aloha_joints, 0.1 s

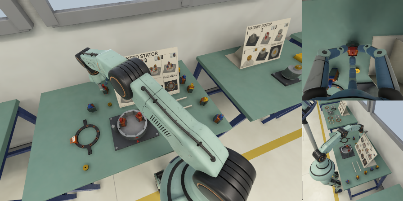R joints -27 63 46 -8 59 154, 655 311 73, 18 -1 -98, -55 -83 -9, 30, tips 0 -23 146, 20 12 147, -20 11 147. Torso joints 317. Base. Camera 36 187 698, 53 -18 -83, -32 -95 0
[-0.470, 1.100, 0.795, -0.143, 1.023, 2.692, 0.21, 0.000, -0.023, 0.146, 0.020, 0.012, 0.147, -0.020, 0.011, 0.147, 0.317, 0.000, 0.000, 0.000]

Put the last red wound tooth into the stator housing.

[-0.471, 1.100, 0.796, -0.143, 1.022, 2.692, 0.14, 0.000, -0.018, 0.146, 0.016, 0.009, 0.147, -0.015, 0.009, 0.147, 0.317, 0.000, 0.000, 0.000]
